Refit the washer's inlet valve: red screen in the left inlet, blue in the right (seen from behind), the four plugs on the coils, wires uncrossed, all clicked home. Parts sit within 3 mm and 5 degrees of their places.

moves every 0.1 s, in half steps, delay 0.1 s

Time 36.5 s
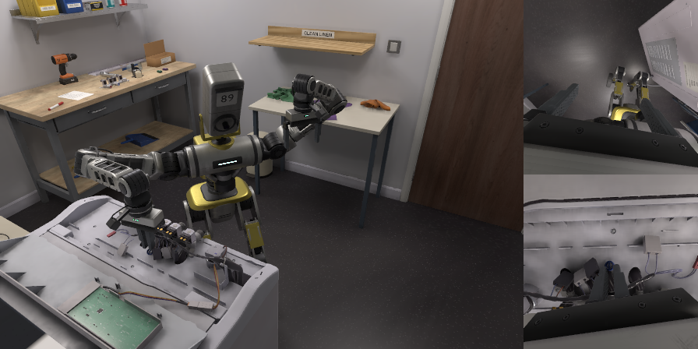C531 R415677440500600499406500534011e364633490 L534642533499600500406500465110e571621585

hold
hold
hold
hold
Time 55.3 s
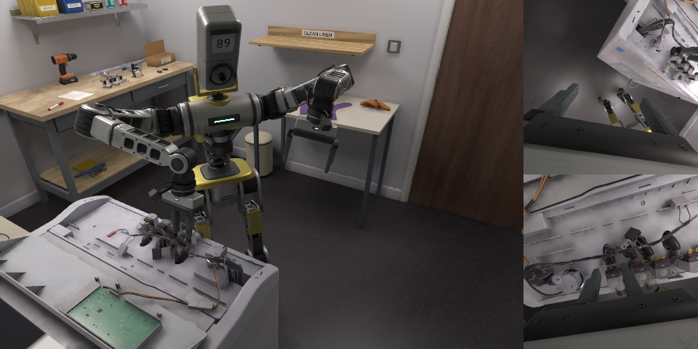C531 R441665440488597481415500553036e383593477 L529626465477596484404480521110e564586541

R498522494498500501500
R494524489
R494524489
R494524489
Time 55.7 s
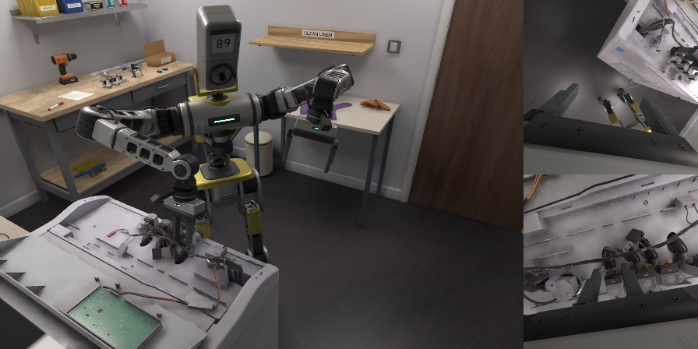C531 R440670438487597479415500552036e384595476 L529626465477596484404480521110e564586541

R497524490e497522493
R497524490e494526492
R494524489498500501500e499522493
R491516489495502509500e517508492
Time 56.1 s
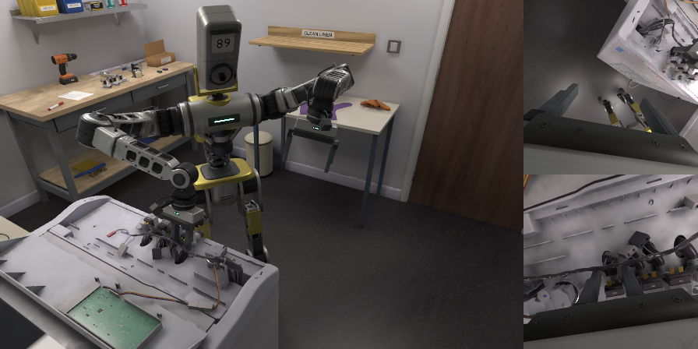C531 R440675436487597479415500552036e383599474 L529626465477596484404480521110e564586541

R491508489492504519500e531498490
R487502487490504529500e544494488
R485502484488504533500e548500487
R483504485486504534500e547512485
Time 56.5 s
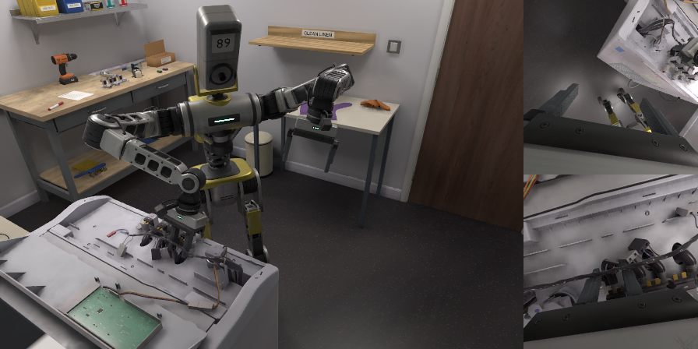C531 R437677434472592474417490555036e389600472 L529626465477596484404480521110e564586541

R482506484486504534500e548516487
R482506484486506534500
R482506484488506533500
R484506487488504530500
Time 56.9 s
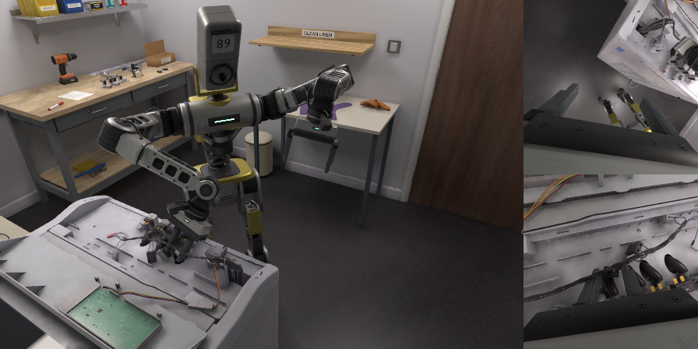C531 R434677431449579466423475559036e399601469 L529626465477596484404480521110e564586541

R486504489490504526500
R491504492494502515500
R495502497
hold
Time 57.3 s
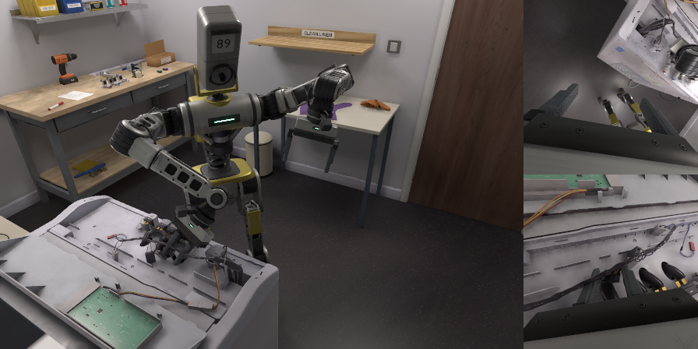C531 R432677429437568463429468562036e408603469 L529626465477596484404480521110e564586541

hold
hold
R500502500500500500480
hold
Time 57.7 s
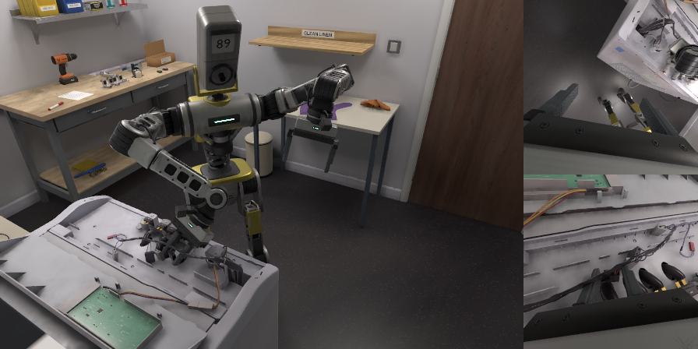C531 R432677429437568463429468562033e408603469 L529626465477596484404480521110e564586541

R500500500
hold
R500500500500500500492
hold
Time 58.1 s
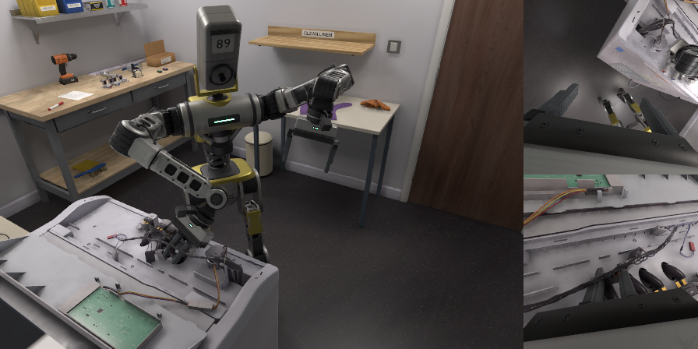C531 R432677429437568463429468562023e408603468 L529626465477596484404480521110e564586541

hold
hold
R502498499508502491500
R503496500516504485500
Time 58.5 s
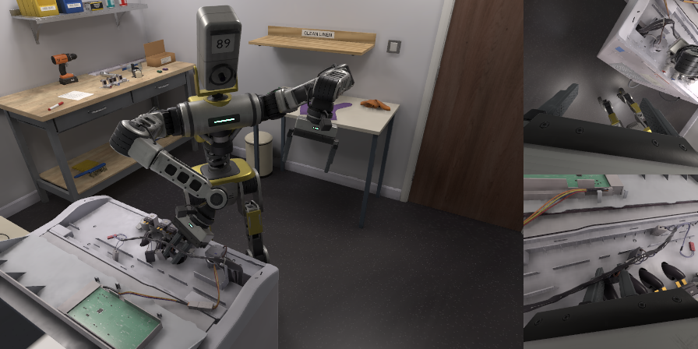C531 R432678429437569463429468562023e408603468 L529626465477596484404480521110e564586541

R506494501521504478500
R507494502523504474500
R508494501526504471500
R510494502527504470500
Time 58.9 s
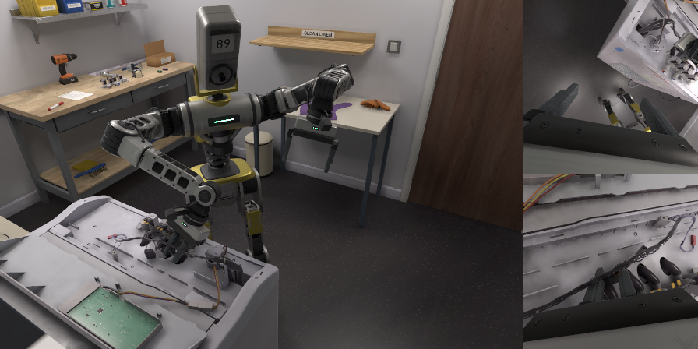C531 R433677430448583478425469559023e402603469 L529626465477596484404480521110e564586541

R510494502527504470500
R510494502525504470500
R510496502525504470500
R509496505525506470500
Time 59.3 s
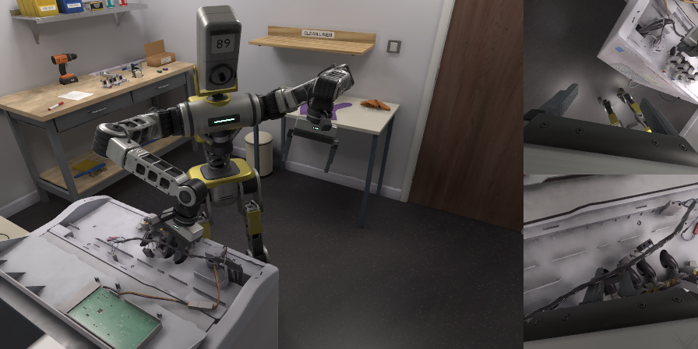C531 R434676431466594497421473555023e395605469 L529626465477596484404480521110e564586541

R508494504525506470500
R507492505526506469500
R507494505527506470500
R504494505526506471500
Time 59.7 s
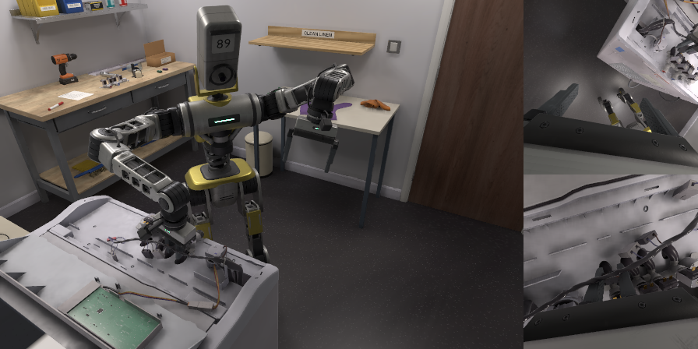C531 R436675432487598517418479553023e390609469 L529626465477596484404480521110e564586541

R504494505526506471500
R504494505526506471500
R502494506526506471500
R502494506527506473500
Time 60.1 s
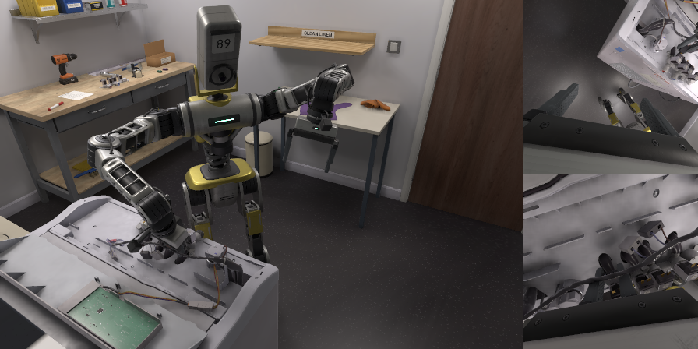C531 R437674434507593536416486552023e388613469 L529626465477596484404480521110e564586541

R502492506529506472500
R502492506527504473500
R501494504521504478500
R501496504514504486500
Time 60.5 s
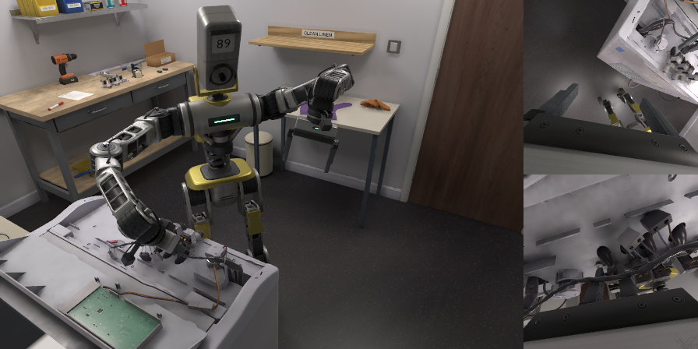C531 R438673435526581552415493553023e388619469 L529626465477596484404480521110e564586541

R500498503508502494500
R498500501503500497500
R500500500
hold
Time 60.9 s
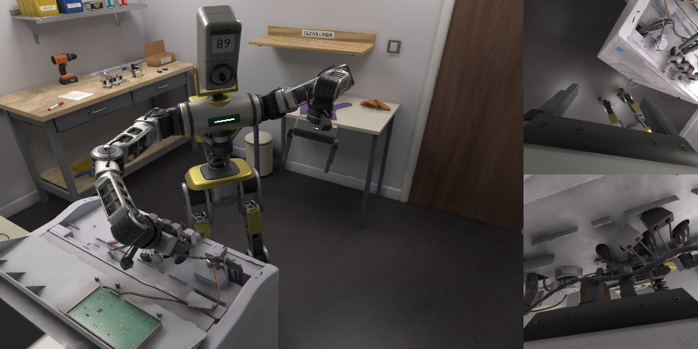C531 R438672435530577556416494553023e389621468 L529626465477596484404480521110e564586541

hold
hold
hold
hold
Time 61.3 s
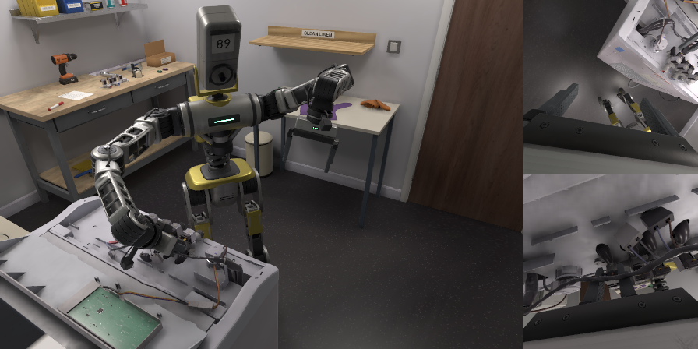C531 R438672435530577556416494553023e389621468 L529626465477596484404480521110e564586541

hold
hold
hold
hold
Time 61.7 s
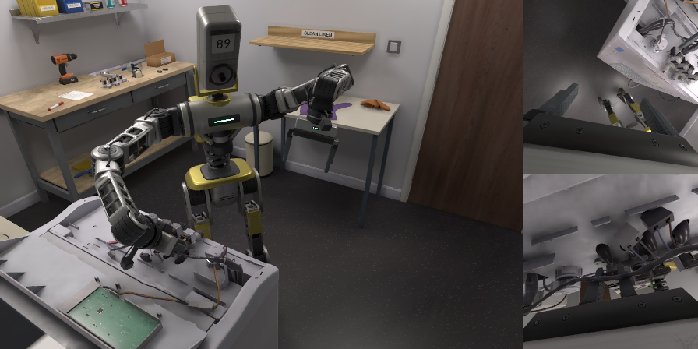C531 R438672436530577556416494553023e389621468 L529626465477596484404480521110e564586541

hold
hold
hold
hold
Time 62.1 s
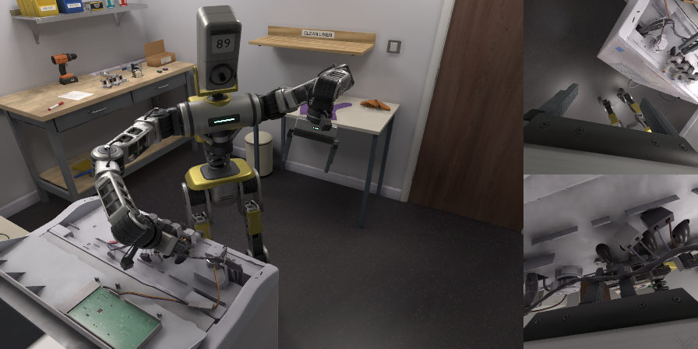C531 R438672436530577556416494553023e389621468 L529626465477596484404480521110e564586541

hold
hold
hold
hold
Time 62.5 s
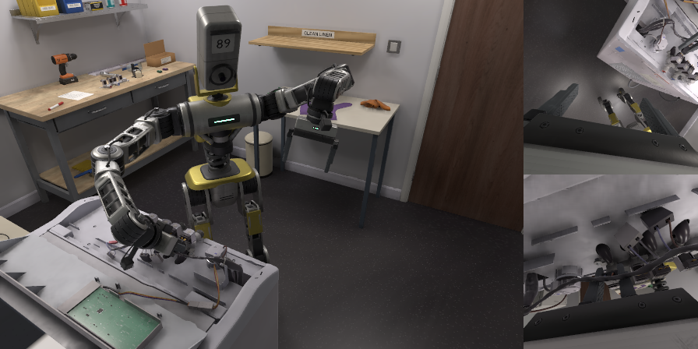C531 R438672435530577556416494553023e389621468 L529626465477596484404480521110e564586541

hold
hold
hold
hold
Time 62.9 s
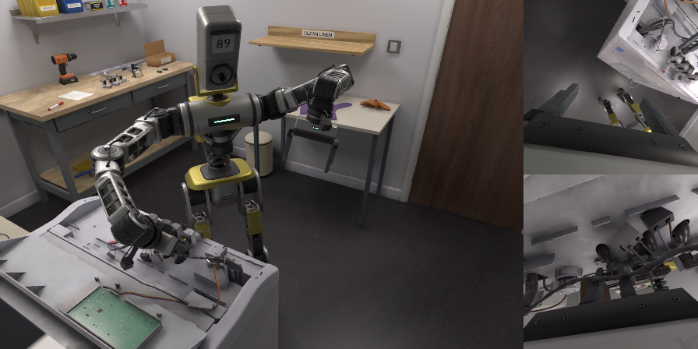C531 R438672435530577556416494553023e389621468 L529626465477596484404480521110e564586541

hold
hold
hold
hold
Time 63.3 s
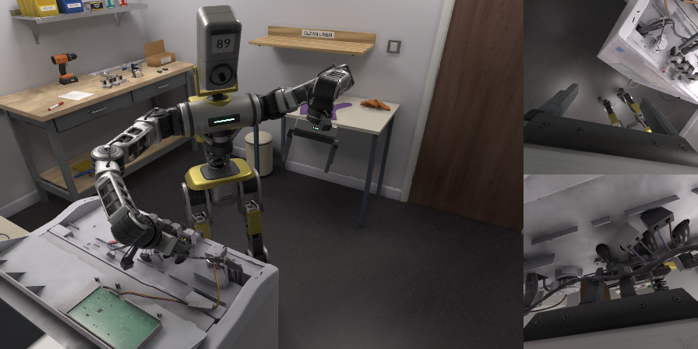C531 R438672435530577556416494553023e389621468 L529626465477596484404480521110e564586541

hold
hold
hold
hold
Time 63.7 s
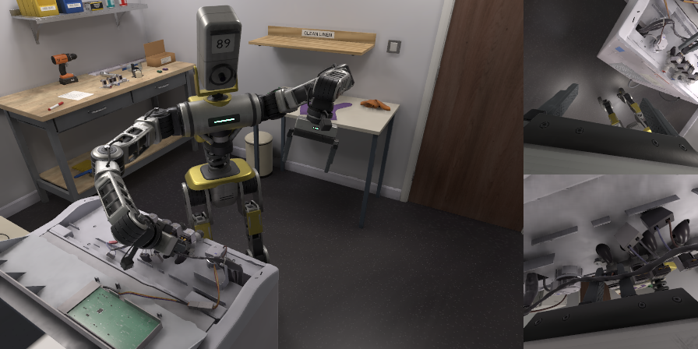C531 R438672435530577556416494553023e389621468 L529626465477596484404480521110e564586541

hold
hold
hold
hold
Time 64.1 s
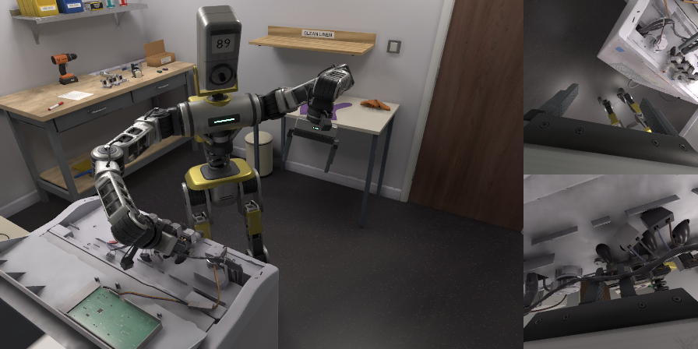C531 R438672435530577556416494553023e389621468 L529626465477596484404480521110e564586541

hold
R500502503496500501500e493490501
R501502504494500502500
R503500507
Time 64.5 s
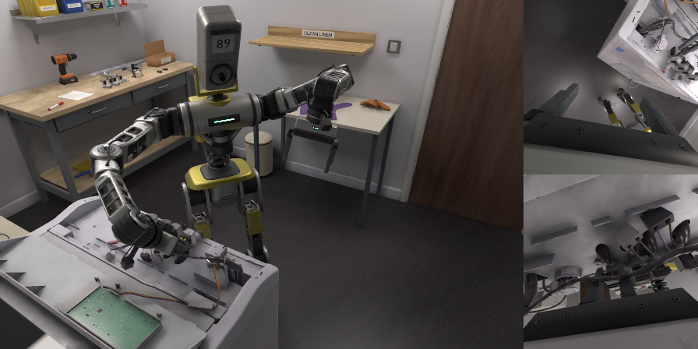C531 R439673436529579554416495553023e388621469 L529626465477596484404480521110e564586541

R505502509
R506500511
R509500514
R511500517
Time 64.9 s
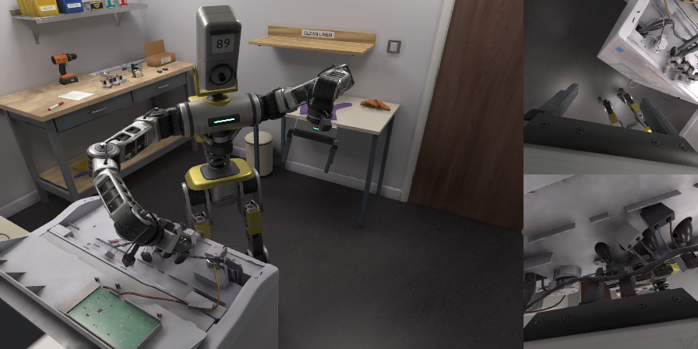C531 R439673437529579553416495554023e386619469 L529626465477596484404480521110e564586541

R511500520
hold
hold
hold
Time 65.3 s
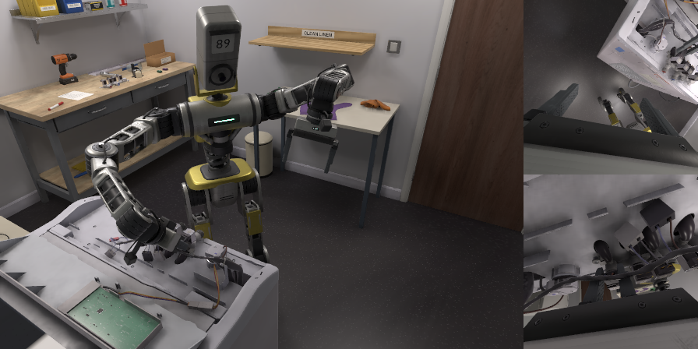C531 R440673438529580553416495554023e385619469 L529626465477596484404480521110e564586541

hold
hold
hold
R502500506
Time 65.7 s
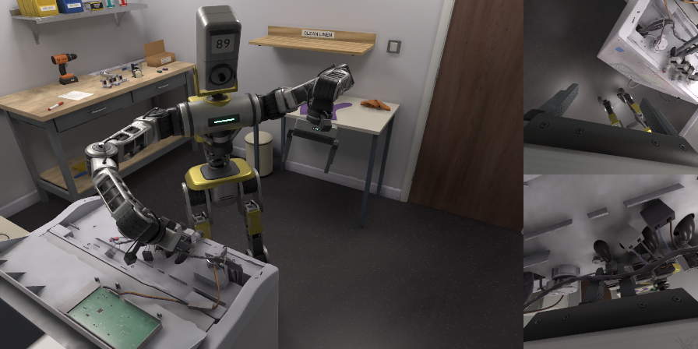C531 R440673438530580553416495554023e385619470 L529626465477596484404480521110e564586541

R499500498
R497498497
hold
hold
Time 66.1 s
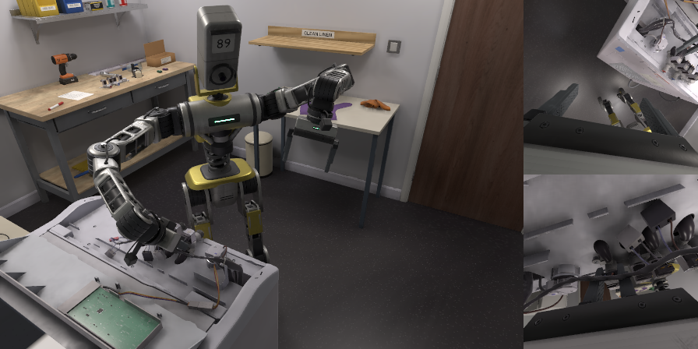C531 R440673438529579554416495553023e386620469 L529626465477596484404480521110e564586541

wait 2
R499500498
R500500500500500500510
R500500500500500500506
R500496500
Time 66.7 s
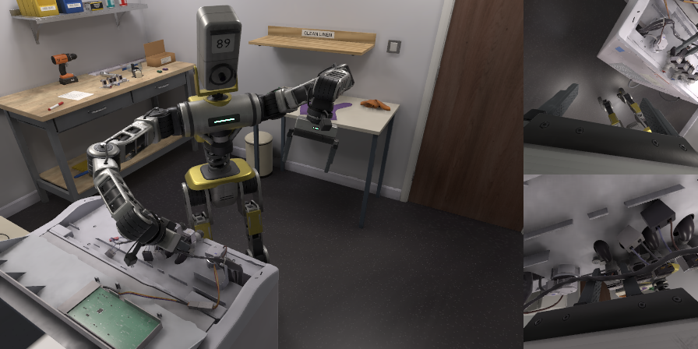C531 R440673438529579554416495553033e386620469 L529626465477596484404480521110e564586541

R501484502
R504470502
R503460503498500501500
R500458503494498502500
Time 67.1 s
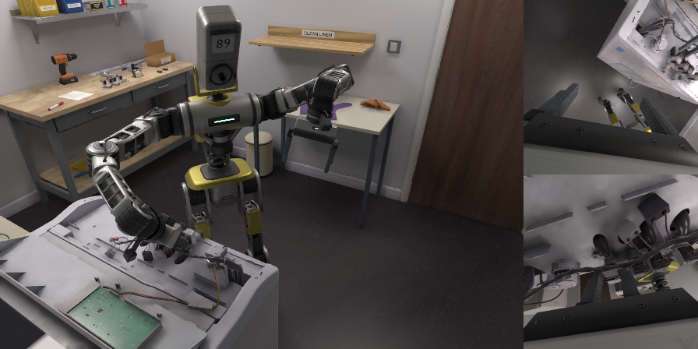C531 R440668438529579554416495554029e386618469 L529626465477596484404480521110e564586541

R488466504485498507500
R477478503479498512500
R470486504473500514500
R467490504471500515507
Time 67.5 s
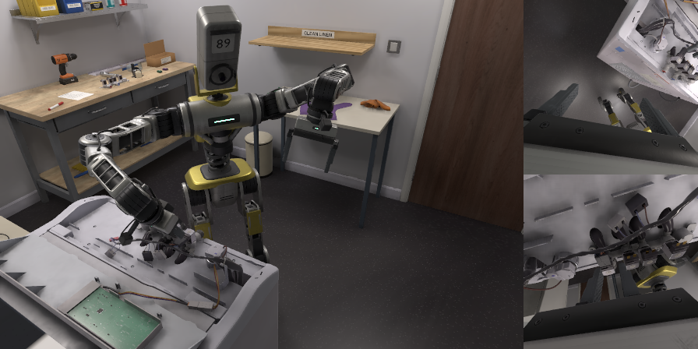C531 R437662439523587544415496553029e381613471 L529626465477596484404480521110e564586541

R467492504470498517500e459472526
R468494502470498517500
R468494502469498515500
R467494504471498515500
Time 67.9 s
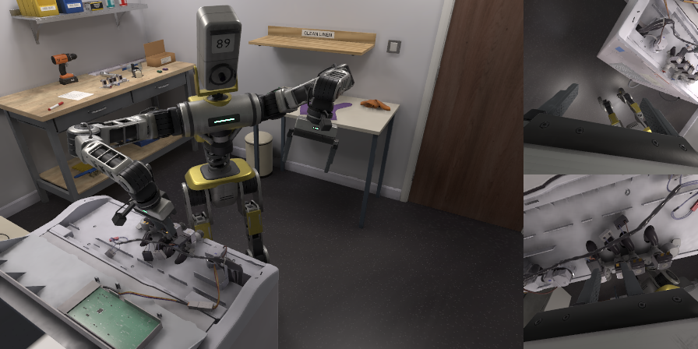C531 R430661440512597523415498553036e372608476 L529626465476596484404480521110e564586541

R467494504471498515500
R468492502471498515500
R474492503474498513500
R480494504480500511500
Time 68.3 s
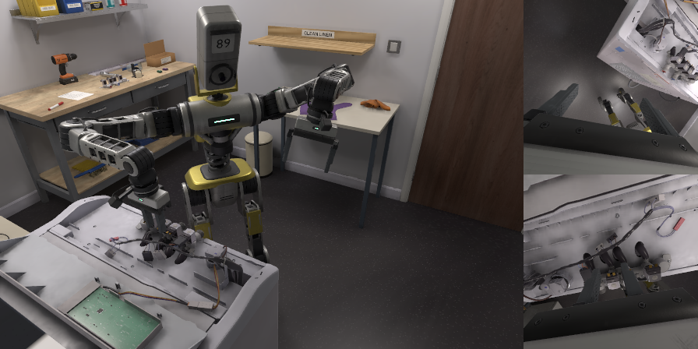C531 R423659440501600502415500552036e365606482 L529626465476596484404480521110e564586541

R488498502
R494500499497500503500
hold
R500500500
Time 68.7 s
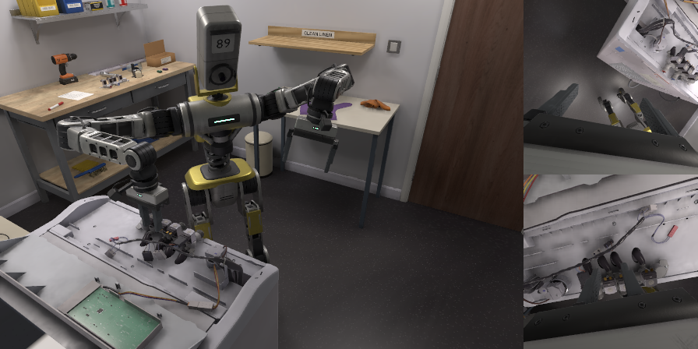C531 R421659441497600495415500552036e363606484 L529626465477596484404480521110e564586541

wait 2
R497514500493494503495
R492528499485490507500
R489534499481488508500
R490532498478486508500
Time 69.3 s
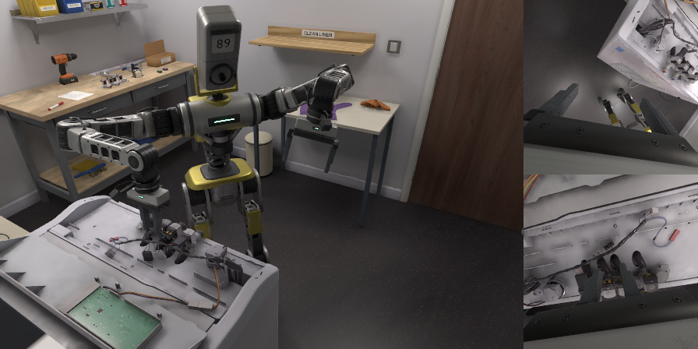C531 R420661441495599489413501549031e362607484 L529626465477596484404480521110e564586541

R493526498478486508500
R495520497478488505500
R495518497474488506500
R493520498469486507500
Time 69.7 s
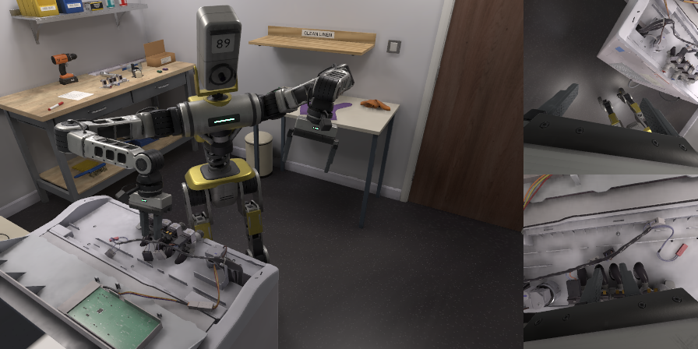C531 R419667440492596473408503540031e358609486 L529626465477596484404480521110e564586541

R493520498469484507500
R495518497469482507500e480510516
R495518497469482507500
R496518498469484507500
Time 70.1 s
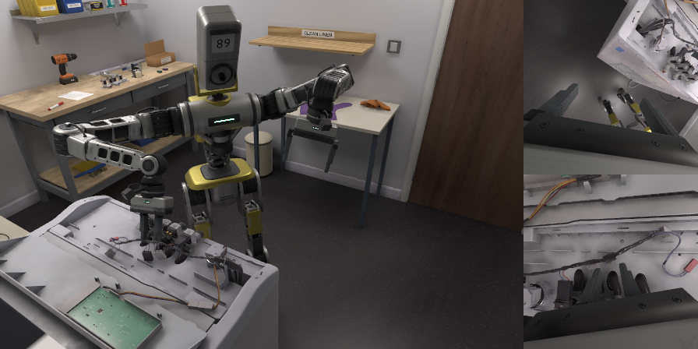C531 R417671439492587451404506528031e354612489 L529626465477596484404480521110e564586541

R494518499473486504500
R496512498477488503500
R497510490487492503500
R498510481494498502500
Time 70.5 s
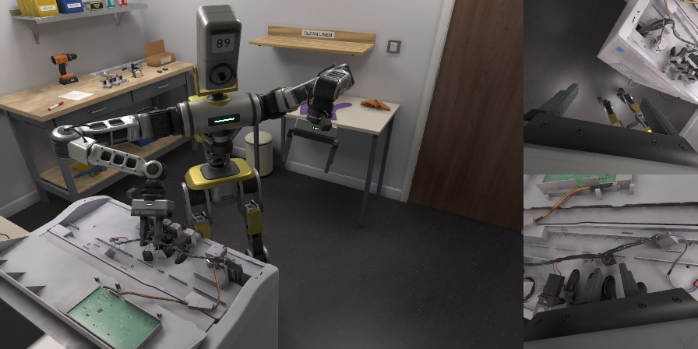C531 R416675439495575434402507516031e351616492 L529626465477596484404480521110e564586541

R497510477
R497510477
R497510477
R496508480
